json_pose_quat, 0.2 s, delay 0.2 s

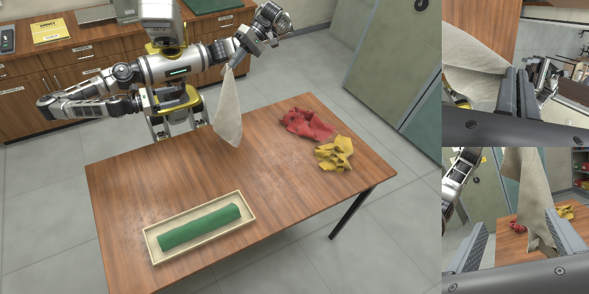R 302 -79 1179, 10 100 0, 99 -10 -1, 70. L 367 128 1297, 17 -75 -63, -6 -65 76, 2. Base. Camera 1115 -266 1845, -59 28 -76, 42 91 1
{"right": {"position": [0.302, -0.079, 1.179], "rotation": [0.476, -0.526, -0.473, -0.523], "gripper": 0.070}, "left": {"position": [0.367, 0.128, 1.297], "rotation": [0.418, 0.904, 0.011, 0.089], "gripper": 0.002}, "base": [0.000, 0.000, 0.000]}

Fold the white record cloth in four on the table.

{"left": {"position": [0.367, 0.128, 1.298], "gripper": 0.000}}
